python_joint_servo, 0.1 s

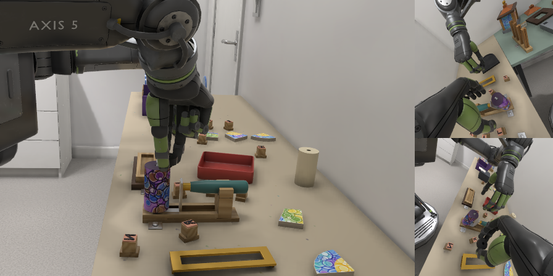R joints 116 43 -106 88 137 -69 -52, 473 -134 162, -1 0 -100, 0 100 0, 19, tips 15 30 124, 24 63 125, 6 64 125, -10 43 56, -22 42 51. L joints 92 32 -66 111 87 -79 22, 422 13 171, -1 1 -100, -54 84 1, 63, tips 15 -8 125, 21 -86 126, 4 -87 125, -12 -87 122, -27 -88 109. Torso joints 275. Base. Camera 615 -640 358, -16 94 -30, 98 19 6
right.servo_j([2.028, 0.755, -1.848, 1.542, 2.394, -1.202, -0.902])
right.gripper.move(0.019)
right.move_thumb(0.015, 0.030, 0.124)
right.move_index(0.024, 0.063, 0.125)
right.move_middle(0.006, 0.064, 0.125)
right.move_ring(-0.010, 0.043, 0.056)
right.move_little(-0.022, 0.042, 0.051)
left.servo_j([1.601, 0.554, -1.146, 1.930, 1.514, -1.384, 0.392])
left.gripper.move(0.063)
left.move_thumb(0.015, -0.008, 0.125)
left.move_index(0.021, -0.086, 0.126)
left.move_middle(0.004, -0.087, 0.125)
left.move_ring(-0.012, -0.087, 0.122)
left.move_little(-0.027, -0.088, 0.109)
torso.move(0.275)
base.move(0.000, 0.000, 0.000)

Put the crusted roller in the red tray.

right.servo_j([2.070, 0.799, -1.888, 1.595, 2.344, -1.123, -0.754])
right.gripper.move(0.003)
right.move_thumb(0.017, 0.041, 0.121)
right.move_index(0.023, 0.058, 0.124)
right.move_middle(0.006, 0.056, 0.122)
right.move_little(-0.021, 0.041, 0.051)
left.servo_j([1.548, 0.499, -1.199, 1.901, 1.488, -1.301, 0.293])
left.gripper.move(0.064)
left.move_middle(0.004, -0.086, 0.125)
left.move_little(-0.028, -0.089, 0.109)
